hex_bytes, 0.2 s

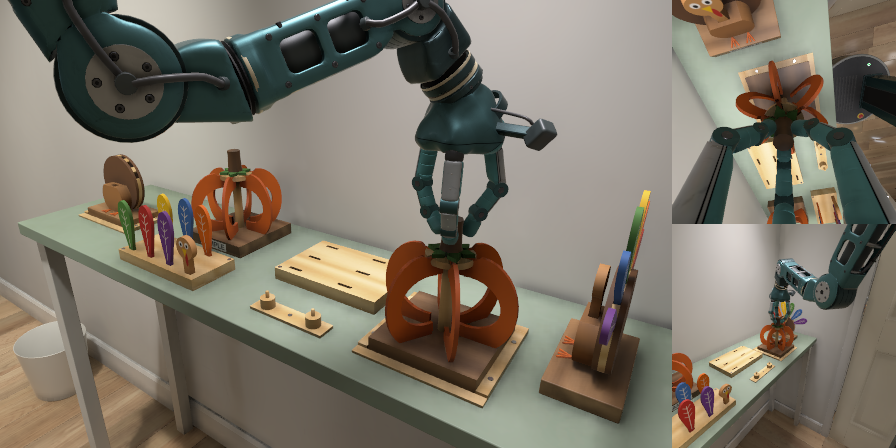R 134 216 526, 0 100 0, -98 0 -18, 21, tips 0 -19 153, 16 9 153, -16 9 154. Base. Camera 381, 0 37 93, 100 1 0

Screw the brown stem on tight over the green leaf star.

8018078007E2808A50F8C8008C17B67457907928BC78D786800800800
